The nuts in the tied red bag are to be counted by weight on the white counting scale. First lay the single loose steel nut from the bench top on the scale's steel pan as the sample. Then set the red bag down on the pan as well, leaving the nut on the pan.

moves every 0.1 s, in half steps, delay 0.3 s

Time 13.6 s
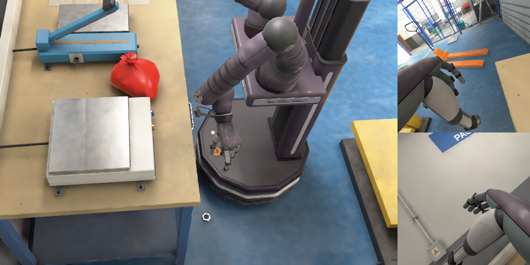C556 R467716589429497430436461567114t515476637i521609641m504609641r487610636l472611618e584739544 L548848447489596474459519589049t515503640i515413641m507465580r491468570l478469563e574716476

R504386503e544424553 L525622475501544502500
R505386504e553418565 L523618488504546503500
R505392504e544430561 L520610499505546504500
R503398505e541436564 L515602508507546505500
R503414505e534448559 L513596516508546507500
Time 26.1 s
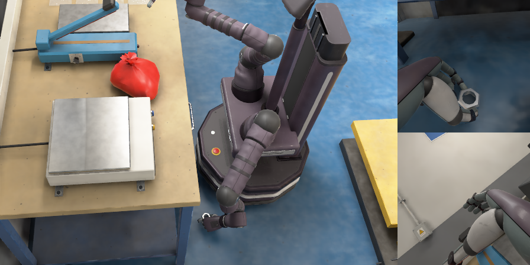C556 R467773589428496430437461567114t515476637i521609641m504609641r487610636l472611618e599813567 L554999485481585549593500536025t516491640i514437640m507464567r491465559l478465552e565918454

L507446487t501484498i502516495
L507454487t501482498i502518494
L507470492t501480497i502520493e491472496
L504484495t501478497i502522492
hold
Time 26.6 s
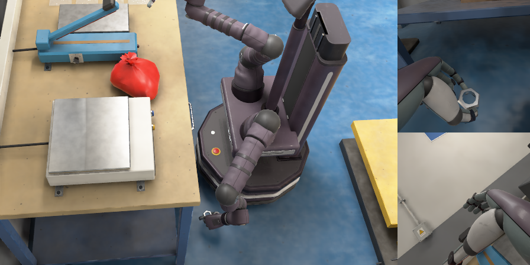C556 R467773589428496430437461567114t515476637i521609641m504609641r487610636l472611618e599813567 L555999483481585549593500536026t516491640i515436641m507462565r491463557l477464552e564907450

Lt502478497
hold
hold
R502496504 L500494500
R502490504e500490500 L500488500e500490500
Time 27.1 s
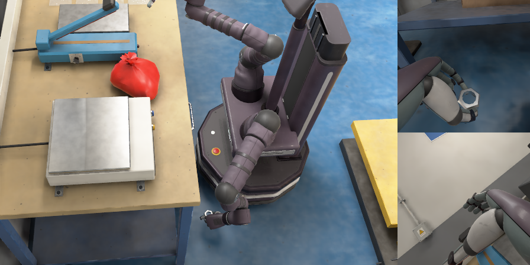C556 R467773589428496430437461567114t515476637i521609641m504609641r487610636l472611618e599813567 L556999482481585549593500536026t516490640i515437641m507462565r491463557l477464552e563906450

R502482504e500482500 L500480500e500480500
R504472503e501472497 L500474500e500474500
R503466501e501466497 L500466500e500466500
R501458502e499458498 L500458500e500458500
R501452502e500452500 L500450500e500450500
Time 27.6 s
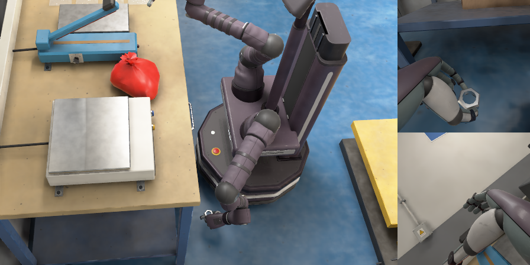C556 R467771589428496430437461567114t515476637i521609641m504609641r487610636l472611618e600810567 L556999482481585549593500536026t516490640i515437641m507462565r491463557l477464552e563903450

R502444504e501448502 L500442500e499444498
R502436504e503444505 L500436500e497438499
R502434504e503444505 L500434500e497436499
R502440504e502446504 L501442502e499442498
R504448503e502450499 L501448502e500448500
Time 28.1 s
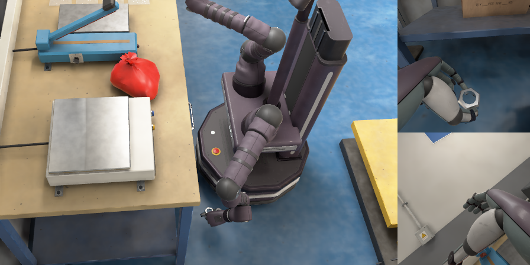C556 R467761589428496430437461567114t515476637i521609641m504609641r487610636l472611618e600800568 L556999482481585549593500536026t516490640i515437641m507462565r491463557l477464552e563893450

R504448503e502450499 L500446500e500448500
R504448503e501450497 L500448500e500448500
R502448504e500448500 L500446500e500448500
R501448502e500448500 L501448502e500448500
R501446502e500448500 L500444500e500446500
